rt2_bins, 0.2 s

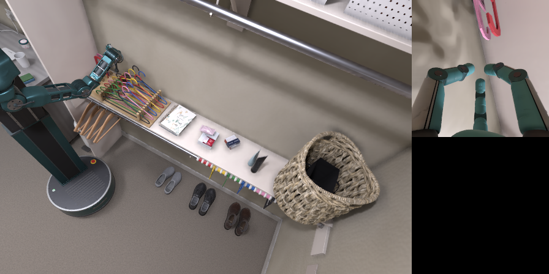R -97 624 1253, -92 14 -36, -35 -67 65, 21, tips 0 -20 152, 14 8 152, -18 10 153. Base. Camera 1153 -33 2320, -27 48 -83, 75 65 14

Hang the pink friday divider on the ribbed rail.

0 126 127 105 106 113 130 219 128 128 128 128 128 128 128 128 128 128 128 128
